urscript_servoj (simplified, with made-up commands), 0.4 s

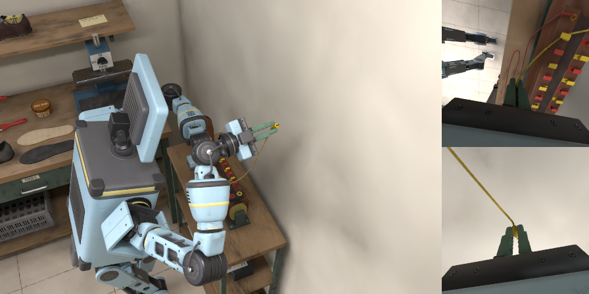R joints 151 61 -71 110 62 -72 86, 461 -312 773, 100 6 5, -7 79 61, 11. L joints 105 26 -90 118 88 -90 1, 370 64 188, -1 0 -100, 100 -1 -1, 2. Torso joints 472. Base. Camera -12 -1066 1617, 27 64 -73, 92 -38 0
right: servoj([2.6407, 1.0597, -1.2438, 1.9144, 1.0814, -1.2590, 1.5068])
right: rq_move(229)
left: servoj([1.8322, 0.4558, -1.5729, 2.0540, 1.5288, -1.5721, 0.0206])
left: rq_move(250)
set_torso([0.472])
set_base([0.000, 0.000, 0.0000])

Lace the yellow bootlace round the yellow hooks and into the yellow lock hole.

right: servoj([2.6328, 1.0552, -1.1790, 1.8538, 1.0889, -1.2188, 1.4325])
right: rq_move(255)
left: servoj([1.9075, 0.4581, -1.5006, 1.8533, 1.6257, -1.6473, -0.1784])
left: rq_move(254)
set_base([0.000, 0.000, 0.0001])
